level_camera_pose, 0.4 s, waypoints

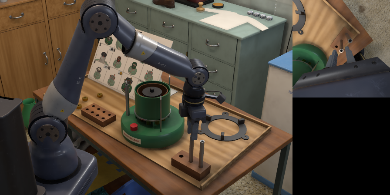R 138 785 1089, 0 100 0, 20 0 -98, 28. Base. Camera 946, -1 51 86, 100 2 0
R535696522500600500520500402028 B500500500

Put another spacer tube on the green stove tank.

R535705522500600500520500402028
